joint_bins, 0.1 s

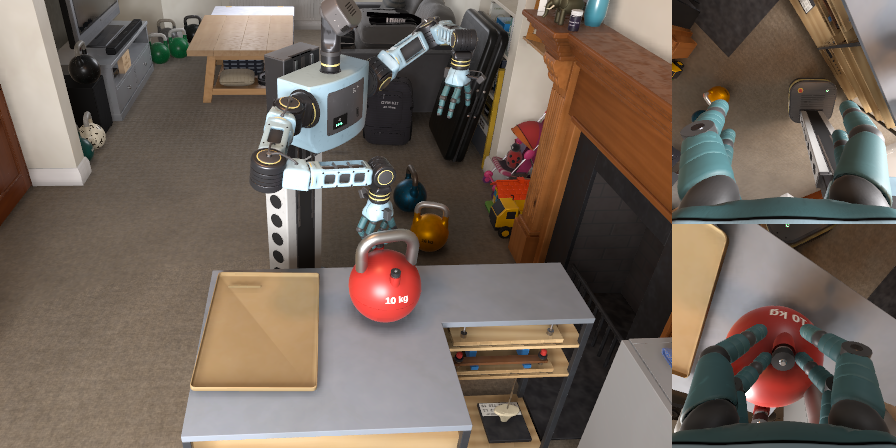R joints 77 65 -86 118 -99 85 164, 411 -247 197, 0 0 -100, 36 93 0, 33, tips 19 -25 131, 19 25 131, -19 21 133, -19 -22 133. L joints 151 67 -125 120 120 -99 138, 367 272 426, 0 0 -100, 0 -100 0, 112, tips 19 66 131, 19 -66 131, -19 -66 131, -19 66 131. Torso joints 692. Base. Camera 1112 -1416 1158, -49 67 -56, 80 60 2

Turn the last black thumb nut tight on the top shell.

128 128 128 127 129 129 114 74 128 128 128 128 128 128 128 130 128 128 126 128 128 128 128 128 128 128 128 255 128 128 128 128 128 128 128 128 128 128 128 128 128 128 128 128
